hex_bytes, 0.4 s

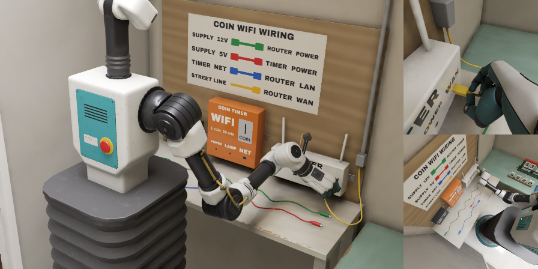R 452 904 1549, 30 85 44, 83 0 -56, 0, tips 17 38 106, 19 57 107, 7 44 66, -10 41 59, -21 41 53. Base. Camera 969, 1 41 91, 100 -2 0

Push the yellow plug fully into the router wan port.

8108037E8800800800CDF7F97638017F288A8008007ED8528027FA82C7F87F9836800800800
